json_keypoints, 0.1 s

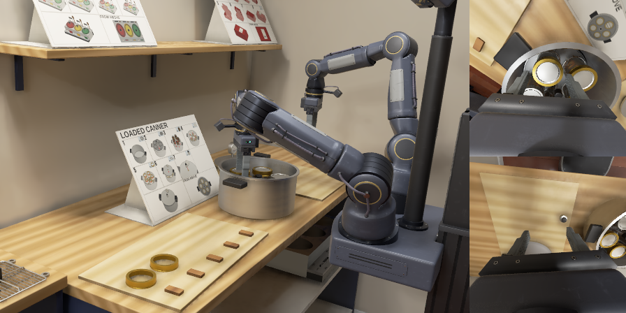R 431 -339 232, 0 0 -100, -17 99 0, 76. L 509 45 141, 0 0 -100, 66 -75 0, 75. Base. Camera -241 1505 613, 46 -85 -25, -87 -49 7
{"right": {"points": [431.2, -339.0, 352.0, 439.1, -385.7, 231.9, 422.7, -291.6, 232.2]}, "left": {"points": [509.4, 45.7, 261.4, 540.7, 9.9, 141.5, 478.0, 80.8, 141.3]}, "base": [0.0, 0.0, 0.000]}

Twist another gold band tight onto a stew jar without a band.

{"right": {"points": [431.2, -338.8, 352.1, 439.0, -385.6, 231.9, 422.7, -291.4, 232.2]}, "left": {"points": [509.8, 46.0, 260.6, 538.8, 23.9, 140.7, 480.6, 67.4, 140.6]}, "base": [0.0, -0.1, 0.000]}
